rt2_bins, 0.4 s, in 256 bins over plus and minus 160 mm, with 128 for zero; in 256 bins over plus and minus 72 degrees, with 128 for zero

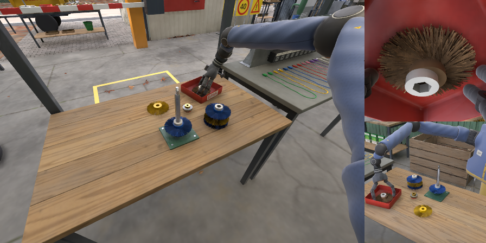R 1003 -161 28, 2 45 -89, -99 12 4, 126, tips 0 -76 177, 15 79 178, -15 66 179. Camera 139 -8 535, 73 -3 -68, -4 -100 0

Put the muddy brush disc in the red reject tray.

0 128 128 128 128 128 128 7 128 124 127 128 132 127 128 128 128
